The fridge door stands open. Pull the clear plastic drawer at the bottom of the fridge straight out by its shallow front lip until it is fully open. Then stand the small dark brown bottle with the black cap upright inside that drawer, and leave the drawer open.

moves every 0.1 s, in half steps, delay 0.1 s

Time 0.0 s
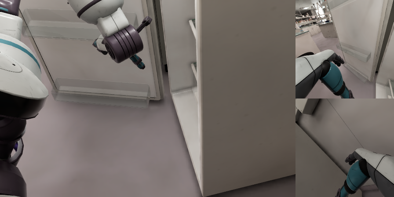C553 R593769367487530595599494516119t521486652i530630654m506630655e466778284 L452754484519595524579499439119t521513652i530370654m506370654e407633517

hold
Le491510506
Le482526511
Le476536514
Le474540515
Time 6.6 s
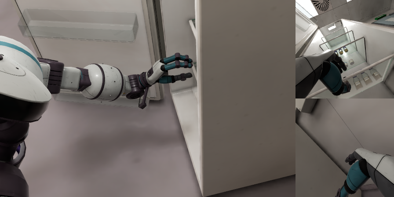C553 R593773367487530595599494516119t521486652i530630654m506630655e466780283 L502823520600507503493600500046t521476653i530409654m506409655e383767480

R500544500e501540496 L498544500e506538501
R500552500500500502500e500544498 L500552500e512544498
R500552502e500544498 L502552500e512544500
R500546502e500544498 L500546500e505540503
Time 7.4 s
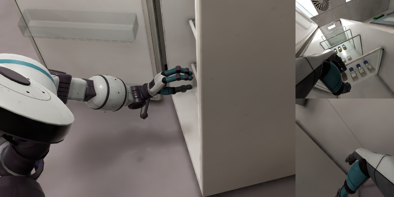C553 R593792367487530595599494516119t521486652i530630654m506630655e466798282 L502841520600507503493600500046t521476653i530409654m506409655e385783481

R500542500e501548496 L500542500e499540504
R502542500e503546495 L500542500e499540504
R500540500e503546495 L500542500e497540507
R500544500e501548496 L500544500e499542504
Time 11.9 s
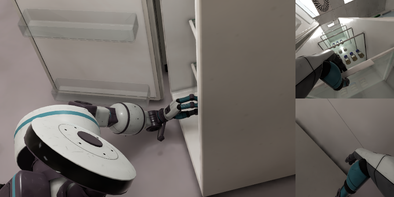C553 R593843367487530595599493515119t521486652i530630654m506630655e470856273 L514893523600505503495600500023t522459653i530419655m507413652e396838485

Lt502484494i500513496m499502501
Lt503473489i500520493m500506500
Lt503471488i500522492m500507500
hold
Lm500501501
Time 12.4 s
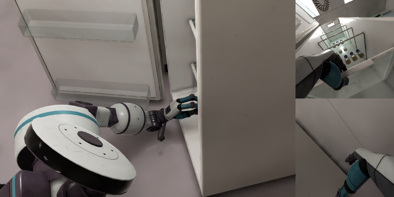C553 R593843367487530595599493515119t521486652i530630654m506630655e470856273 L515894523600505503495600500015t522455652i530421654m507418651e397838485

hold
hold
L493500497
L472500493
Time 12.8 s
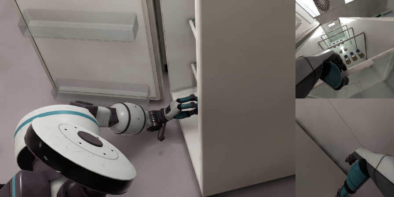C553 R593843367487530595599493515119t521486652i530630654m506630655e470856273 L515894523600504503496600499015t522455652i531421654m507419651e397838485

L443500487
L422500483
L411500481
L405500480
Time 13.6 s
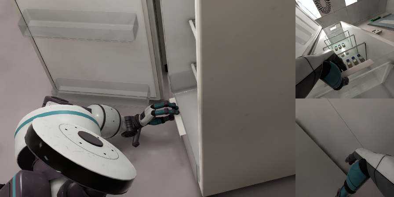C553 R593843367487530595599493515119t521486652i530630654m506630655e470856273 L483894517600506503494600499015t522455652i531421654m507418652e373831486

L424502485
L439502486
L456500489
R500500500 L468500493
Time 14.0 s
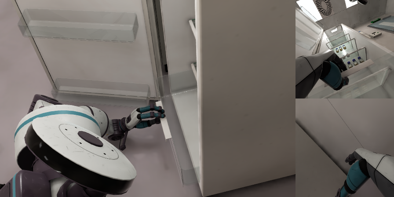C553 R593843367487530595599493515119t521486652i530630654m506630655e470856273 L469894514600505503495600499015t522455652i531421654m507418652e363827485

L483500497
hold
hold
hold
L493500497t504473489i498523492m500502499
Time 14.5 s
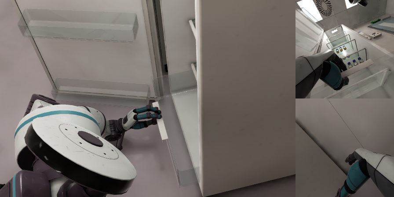C553 R593843367487530595599493515119t521486652i530630654m506630655e470856273 L467894513600505502495600499015t522455652i531421654m507418652e361826485

L489500498
L485500496
L486500498
L500500500500500500500
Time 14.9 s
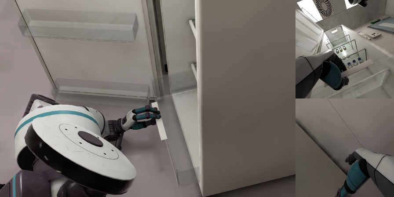C553 R594843367487530595599493515119t521486652i530630654m506630655e470856273 L466894513600505502495600499015t521456652i529421654m506419652e360825485

L500500500500500502500
hold
R500500500
hold
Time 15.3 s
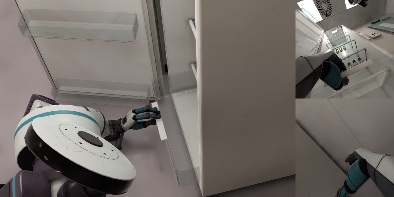C553 R593843367487530595599493515119t521486652i530630654m506630655e470856273 L466894513600505502495600500015t521456652i529421654m506419651e360825485

R500500500
Lt505476490i501520493m500501500
Lt502489497i500509498
Lt499500500i499500500m500499500
Lt500501500i499499500
Lm500499500
L500502502t500500499i500500499m500499500
Lt500501500i500499500m500498500
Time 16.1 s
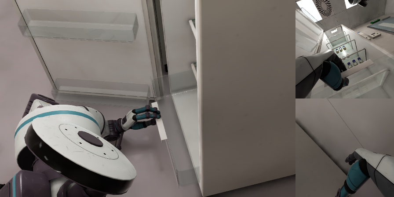C553 R593843367487530595599493515119t521486652i530630654m506630655e470856273 L466894513600506502494600500019t521458652i528419655m506418652e360825485

L500500500t500502500i500498500m500497500
Lt500501500i500499500m500499500
L487500498t500506500i500496500m500495501
L473500495t500513501i501493500m500490502
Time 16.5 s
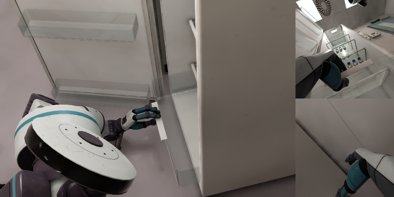C553 R593843367487530595599493515119t521486652i530630654m506630655e470856273 L465894513600506502494600500023t521459652i528417655m506415652e360825485

L470478489500502502500t501516501i501491500m500486502
L477450486499508506500t501516501i501489500m500485502
L503424483500516510500t501514500i501489500m499486501
L535412480498522514500t500513500i500489500m499487501
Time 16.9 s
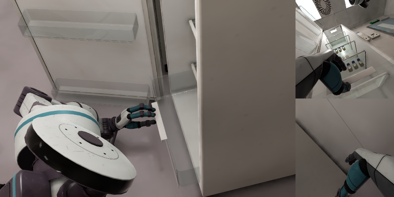C553 R593843367487530595599493515119t521486652i530630654m506630655e470856273 L460887510600510499490600499053t521476653i529406655m506399654e354818488

L559408478499526516500t500509500i500490500m500489500
L571404478498530514500t504496500m500494500
R500498498 L579398476498530513500t508483502m500499500e552394580
L580406480498526514500t505485500e564392576
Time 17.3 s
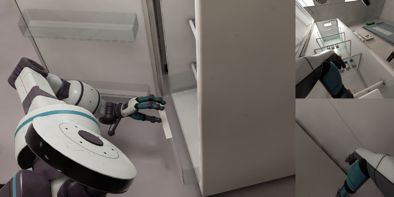C553 R593843367487530594599494516119t521486652i530630654m506630655e470856273 L470872506596521483478598501090t519502653i530395655m506388655e354795504

L567428487498520514500t501496500m500503500
L553440491500514512500t499500500
L543448493502510510500m500503500
L540452495502508510500m500503500e535438525
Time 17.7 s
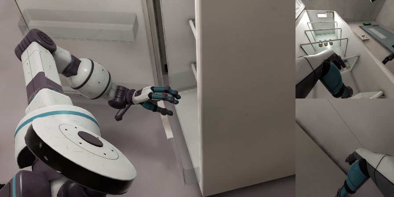C553 R593843367487530595599493515119t521486652i530630654m506630655e470856273 L484856502590532469468595504077t522489653i530394655m506390655e367773518

L534456496502506510500m500503500e510458510
L528460495501504508500e481478497
L526462498503502508500e468496489
L527462502503500508500m500501500e459502485
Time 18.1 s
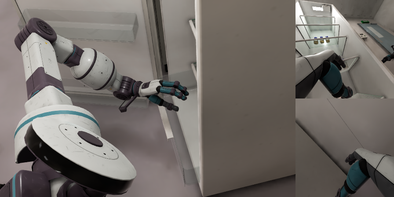C553 R594843367487530595599493515119t521486652i530630654m506630655e470856273 L492846500585539465460592507076t521490653i530394655m506393655e370763521

L531454501504498510500e448506479
L541432503507496515500e436504472
L550410508511490518500e436492472
L551400512516482522500e440488472
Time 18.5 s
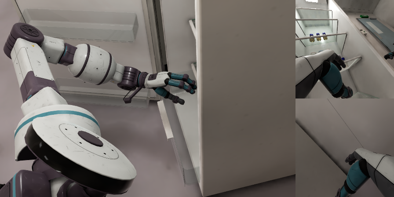C553 R593843367487530595599493515119t521486652i530630654m506630655e470856273 L500834501581549469452587510076t521490653i530394655m506394655e359763516

L547402516518478521500e449490474
L542410521521474519500e456496477
L543418523523474518500e473512482
L545428525523474518500e490530490
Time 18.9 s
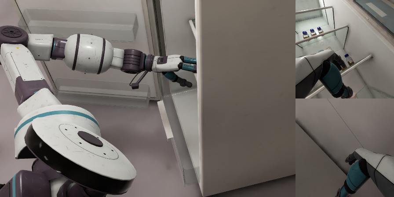C553 R594843367487530595599493515119t521486652i530630654m506630655e470856273 L510815506576565490437576512076t521490653i530394655m506394655e349760511

L550436530525476518500
L554446533527478518500
L559452537529480517500
L561460538531480515500
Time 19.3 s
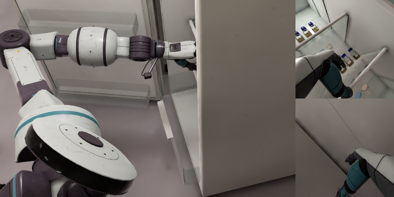C553 R594843367487530595599493515119t521486652i530630654m506630655e470856273 L521803514565574514424564514076t521490653i530394655m506394655e352766512

L564468540533482515500
L564476542531484515500e577476537
L562484540531488513500
L552488534526490512500
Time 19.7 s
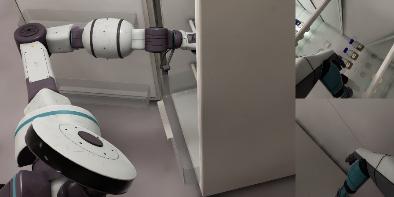C553 R594843367487530594599493515119t521486652i530630654m506630655e470856273 L534797524553576538416551517076t521490653i530394655m506394655e367767519

L539494526520494509500
L520496513511496504500
hold
hold
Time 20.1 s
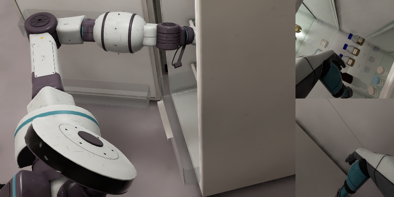C553 R594843367487530594599493515119t521486652i530630654m506630655e470856273 L540795529548573548412544519076t521490653i530394655m506394655e377760523

hold
L522510498502502502500
L544518498503504506500
L562522506502506510500
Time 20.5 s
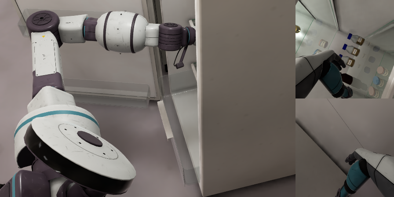C553 R593843367487530595599493515119t521486652i530630654m506630655e470856273 L543796529548573549412543521076t521490653i530394655m506394655e380758524

R500500500 L565522515502506510500
L563520526501504508500
L559520535501504508500
L552516546503504506500
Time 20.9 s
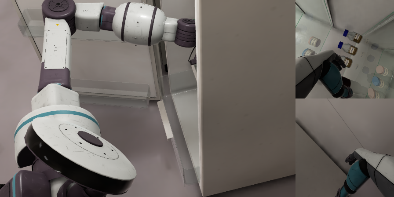C553 R593843367487530594599493515119t521486652i530630654m506630655e470856273 L555800532545575548411538524076t521490653i530394655m506394655e396746527

L548512553503504506500
L540508554
L533504553500500502500t500499500i500502500m500502500
L524506545500500502500t500496500i500505500m500505500
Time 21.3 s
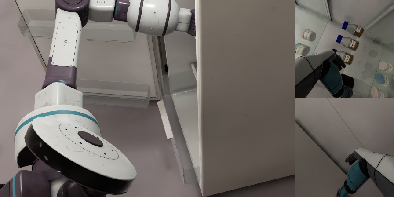C553 R594843367487530594599493515119t521486652i530630654m506630655e470856273 L566803544543577548410534527076t521490653i530394655m506394655e409737528

L516502534
L507500517t500501500i501500500m500501500
Lt500495500i500503500m500502500
L500500500t500499500i500501500m500501500
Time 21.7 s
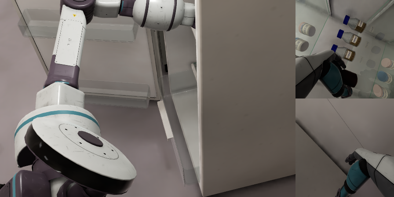C553 R594843367487530594599493515119t521486652i530630654m506630655e470856273 L569804550542577548409533527070t521488653i530398655m506398655e414734527

Lt500496500i500503500m500503500
Lt500494500i500505500m500505500
Lt500491500i500508500m500508500
L500500500t500495500i500510500m500510500
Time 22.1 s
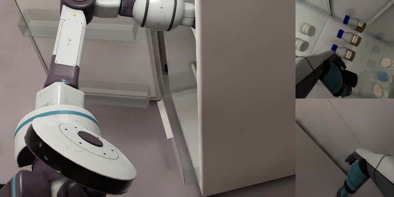C553 R594843367487530595599493515119t521486652i530630654m506630655e470856273 L569804550542577548409533527063t521484653i530401655m506401655e414734527

Lt500503500i500511500m500511500
Lt500506500i500511500m500511500
Lt500491499i500504499m500501499
Lt501477497i500508498m500502498
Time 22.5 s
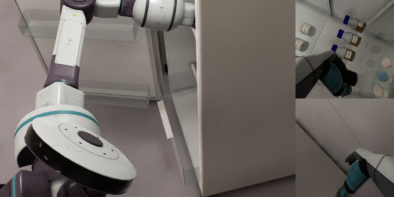C553 R594843367487530595599493515119t521486652i530630654m506630655e470856273 L569804550542577548409533527048t521483653i530415655m506415655e414734527

Lt502465493i500514496m500504497
Lt503469492i499519494m500507497
Lt503469492i499525493m500510498
hold
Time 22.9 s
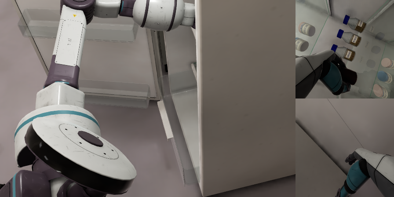C553 R594843367487530595599493515119t521486652i530630654m506630655e470856273 L569804550542577548409533527039t521473653i530412654m506415653e414734527

Li500525493
hold
hold
L498494500500500498500
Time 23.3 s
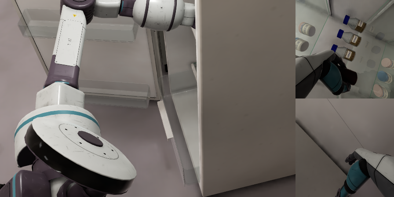C553 R594843367487530595599493515119t521486652i530630654m506630655e470856273 L569804550542577548409533527038t521474653i531413654m505417653e414734527

L494488499501500496500
L485486496501500496500t503470492i499522493m501505498
L479488495501500496500
L483490497t503471493i498522494
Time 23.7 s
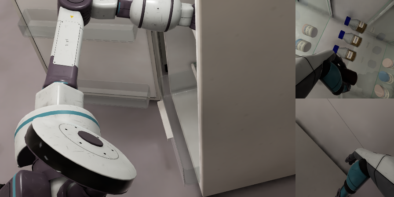C553 R594843367487530595599493515119t521486652i530630654m506630655e470856273 L567802550544576549410535527038t521474653i531414654m506418653e411736528

hold
hold
L500500498
L496500499
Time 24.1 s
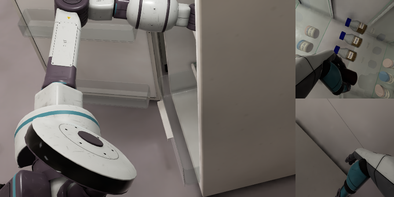C553 R594843367487530595599493515119t521486652i530630654m506630655e470856273 L565801550545575549411536527038t521474653i530413654m506418653e408737528

L477498498498492502500
L455496498498484502500
L432494495498476502500t503472493i500521494
L418494494499470504500
